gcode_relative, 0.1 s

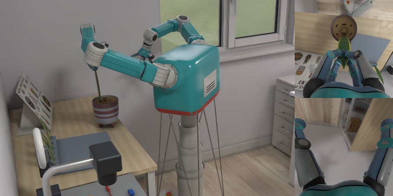R 418 -195 256, 35 9 -93, 89 27 37, 126, tips 0 -94 107, 94 0 109, 0 95 109, -95 0 109. L 453 233 359, -4 -7 -100, -98 -17 5, 0, tips 0 6 122, 7 0 122, 0 -7 122, -7 0 123. Base. Camera -779 1820 920, 47 -81 -35, -88 -48 -5

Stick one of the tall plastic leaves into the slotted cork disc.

T2 G91 G1 X0.4 Y-0.7 Z-2.4 A0.0 B0.0 C0.0 S0.1
